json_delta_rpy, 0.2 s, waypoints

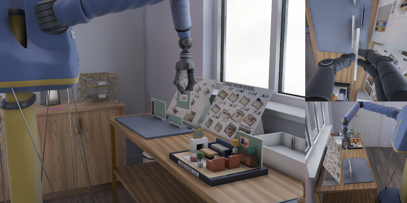R 746 -32 225, -5 -5 -100, 97 22 -6, 0, tips 0 -12 176, 15 11 178, -15 11 178. Base. Camera 196 -1858 508, 19 96 -18, 98 -20 -2

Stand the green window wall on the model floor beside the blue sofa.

{"arm": {"position": {"x": 12.1, "y": -66.2, "z": 0.9}, "rotation": {"roll": -1.2, "pitch": 1.7, "yaw": 0.0}, "thumb": {"thumb_x": 0.0, "thumb_y": 19.7, "thumb_z": -10.1}, "index": {"index_x": 0.0, "index_y": -16.7, "index_z": -8.0}, "middle": {"middle_x": 0.0, "middle_y": -16.7, "middle_z": -7.7}}}
